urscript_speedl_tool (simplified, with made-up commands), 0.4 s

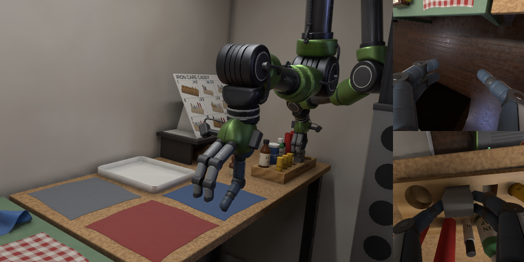R 466 344 1450, 1 100 -2, -61 -1 -79, 39, tips 0 -28 145, 12 28 147, -12 28 146. L 47 224 571, -32 86 -40, 54 52 67, 60, tips 0 39 145, 12 -38 146, -12 -38 146. Base. Camera 1226, 1 19 98, 100 -6 0

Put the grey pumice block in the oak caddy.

right: speedl(in_tool([-0.001, 0.001, 0.014, 0.00, 0.00, 0.00]), a=5)
right: rq_move(206)
right: set_thumb([0.000, 0.000, 0.000])
right: set_index([0.000, 0.000, 0.000])
right: set_middle([0.000, 0.000, 0.000])
left: speedl(in_tool([0.000, 0.000, 0.000, 0.00, 0.00, 0.00]), a=5)
left: rq_move(132)
left: set_thumb([0.000, 0.000, 0.000])
left: set_index([0.000, 0.000, 0.000])
left: set_middle([0.000, 0.000, 0.000])
set_base([0.000, 0.000, 0.000])
